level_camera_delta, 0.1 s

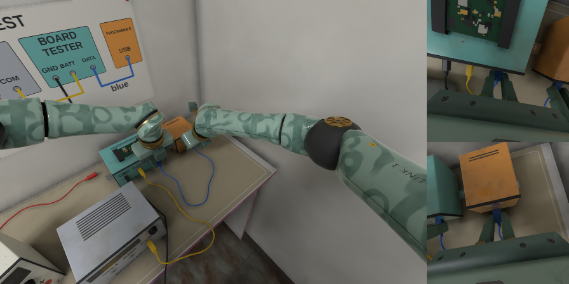R -78 510 487, -34 85 40, 76 -1 65, 16. L -187 511 403, -11 99 13, 76 0 65, 16. Base. Head -5 46. Camera 1379, 0 72 70, 100 0 0

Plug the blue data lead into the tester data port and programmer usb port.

R496501505501500501484 L500501500502500501484 B500500500 E499500
